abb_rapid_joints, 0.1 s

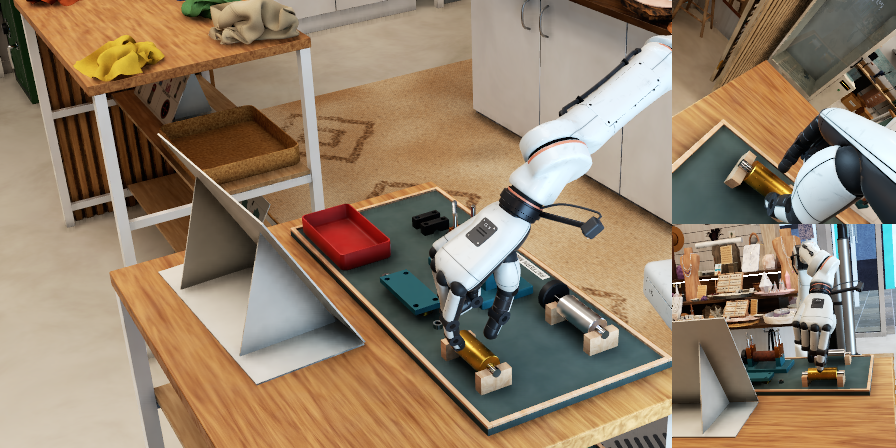R joints -36 18 82 -37 55 11, 643 369 77, 4 -11 -99, 95 32 0, 19, tips 22 38 177, 22 93 178, 10 64 89, -14 61 79, -31 59 72. Torso joints 334. Camera 969 1722 994, -9 -88 -46, -99 14 -8
MoveAbsJ [-36.5,18.3,81.7,-36.8,55.2,11.3], vmax, fine, tool0;
g_MoveTo 19.5;
Set_thumb [22.1,37.9,176.6];
Set_index [21.6,93.1,178.0];
Set_middle [9.6,64.2,88.9];
Set_ring [-14.5,60.8,79.2];
Set_little [-31.3,59.5,72.4];
Set_torso [333.8];

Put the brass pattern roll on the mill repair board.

MoveAbsJ [-35.3,16.7,77.1,-34.2,61.1,5.2], vmax, fine, tool0;
g_MoveTo 32.1;
Set_thumb [22.1,27.9,176.6];
Set_index [21.6,104.1,178.0];
Set_middle [9.6,64.2,91.9];
Set_ring [-14.5,59.8,81.2];
Set_little [-31.3,59.5,76.4];
